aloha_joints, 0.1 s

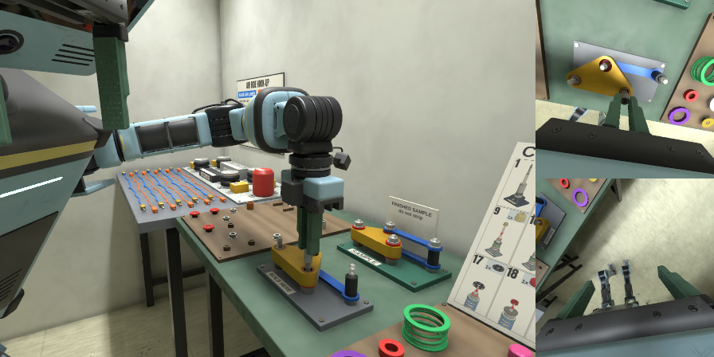R joints 162 39 -83 106 -52 109 -104, 398 -168 311, 0 0 -100, 0 -100 0, 110. L joints 134 27 -91 85 98 -94 92, 577 129 91, 0 0 -100, 56 -83 0, 14. Torso joints 283. Base. Camera 558 -380 317, -9 97 -22, 100 9 -1
[2.330, 0.464, -1.589, 1.479, 1.705, -1.635, 1.607, 0.13, 2.822, 0.677, -1.442, 1.841, -0.908, 1.909, -1.822, 1.00, 0.283, 0.000, 0.000, 0.000]

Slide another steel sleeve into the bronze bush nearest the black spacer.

[2.317, 0.466, -1.592, 1.484, 1.695, -1.623, 1.609, 0.00, 2.822, 0.677, -1.442, 1.841, -0.908, 1.909, -1.822, 1.00, 0.283, 0.000, 0.000, 0.000]
